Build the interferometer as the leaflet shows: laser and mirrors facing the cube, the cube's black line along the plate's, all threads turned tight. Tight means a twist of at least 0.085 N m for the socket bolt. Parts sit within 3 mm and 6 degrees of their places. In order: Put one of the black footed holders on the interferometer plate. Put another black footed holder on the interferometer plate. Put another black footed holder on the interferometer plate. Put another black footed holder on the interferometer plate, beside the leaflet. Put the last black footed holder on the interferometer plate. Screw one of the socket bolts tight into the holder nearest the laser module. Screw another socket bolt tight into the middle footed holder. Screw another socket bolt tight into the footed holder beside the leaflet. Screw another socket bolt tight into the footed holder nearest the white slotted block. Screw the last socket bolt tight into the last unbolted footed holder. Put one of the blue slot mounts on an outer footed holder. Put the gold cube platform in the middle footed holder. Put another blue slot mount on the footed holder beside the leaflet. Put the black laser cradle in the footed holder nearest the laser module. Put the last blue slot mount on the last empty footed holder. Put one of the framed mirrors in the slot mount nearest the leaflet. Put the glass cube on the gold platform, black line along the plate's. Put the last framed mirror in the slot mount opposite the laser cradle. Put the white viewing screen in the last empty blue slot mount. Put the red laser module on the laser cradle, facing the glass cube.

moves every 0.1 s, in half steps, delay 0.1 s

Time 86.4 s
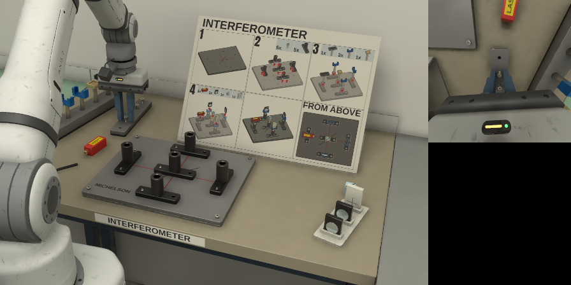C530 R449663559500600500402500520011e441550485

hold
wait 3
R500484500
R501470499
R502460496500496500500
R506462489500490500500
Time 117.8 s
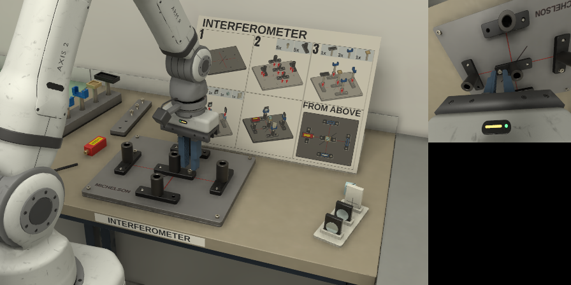C530 R490659498500600500408500538014e458527450

R500498500500380500500
R500500500499380499500
R500500500499380499500
R500500500500380500500
R500500500500380500500
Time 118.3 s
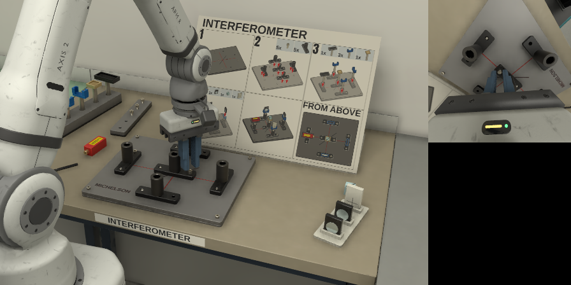C530 R490659498500600500420500440014e458527450

R500500500500380500500
R500506500500380500500
R500520500500380500500
R500524500500402500500
R500514500500438500500
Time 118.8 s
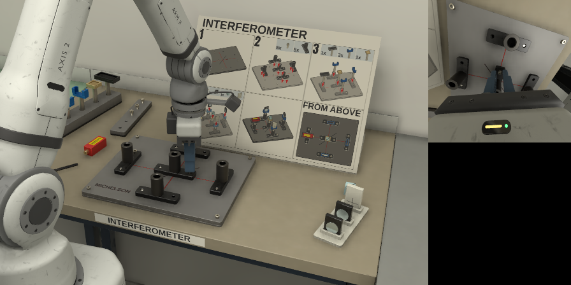C530 R490660498500600500512500401014e459528451

R500502500501472499486
R499498499
hold
hold
R499500499499526501500
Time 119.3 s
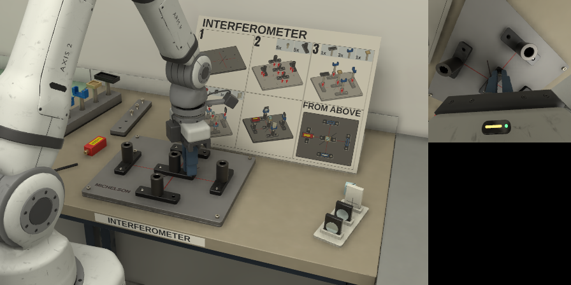C530 R490662498500600500540500408009e460529452

R499500499499570501500
R499500499500606500500
R499500499500620500500
R499500499501622501500
R499500499501622501500
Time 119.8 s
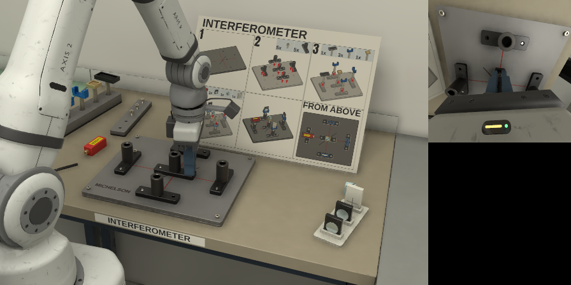C530 R490662498500600500479500402008e460529452

R499500499500622500500
R499500499500622500500
R500498500501622501500
R500498500501622501500
R500498500501622501500
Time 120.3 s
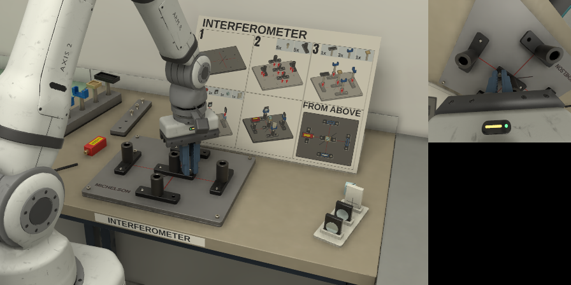C530 R490662498500600500405500470008e460529452

R500498500499620501500
R500498500501620501500
R500500500501622501500
R500500500500622500500
R500500500500622500500
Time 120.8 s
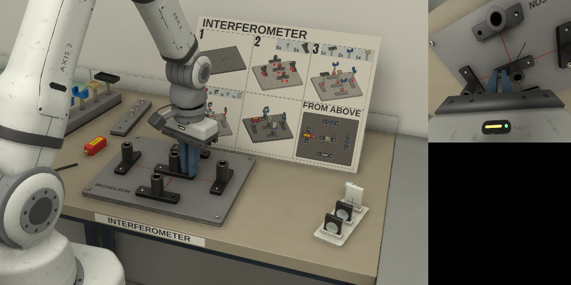C530 R490662498500600500427500568008e460529452

R500500500500622500500
R499500499501622501500
R500500500501624501500
R500500500500624500500
R500500500500622500500
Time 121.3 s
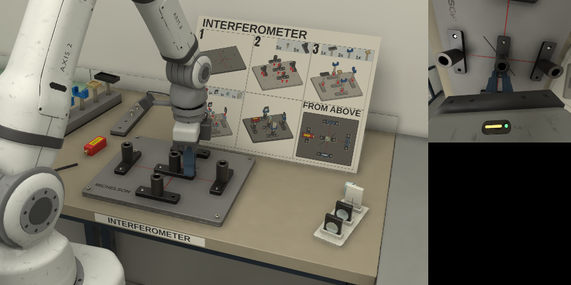C530 R490662498500600500523500597009e460529452

R500500500500622500500
R500500500500598500500
R500500500500554500500
hold
hold
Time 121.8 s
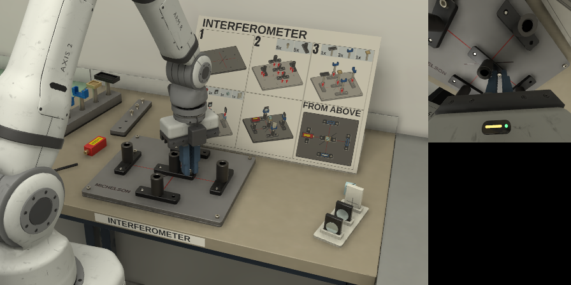C530 R490662498500600500589500546009e460529452

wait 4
R500502500
hold
hold
R500502500500500500510
R500502500500500500505
hold
hold
R501500499500474500500
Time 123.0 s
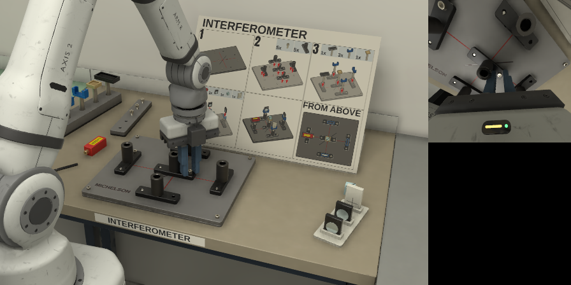C530 R490662498500600500589500545014e460529452

R501498499500430500500
R500498500500394500500
R500498500500380500500
R500500500500378500500
R500500500500378500500
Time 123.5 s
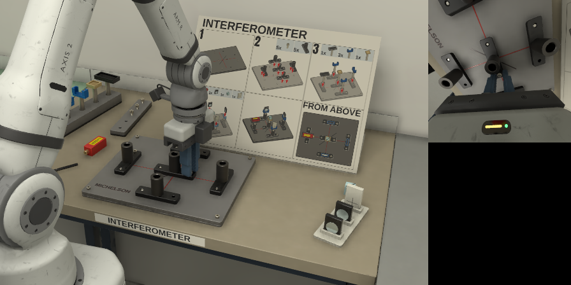C530 R490662498500600500546500589014e460529452

R499500499500400500500
R499504499500438500500
R500504500500474500486
R500504500500492500500
hold
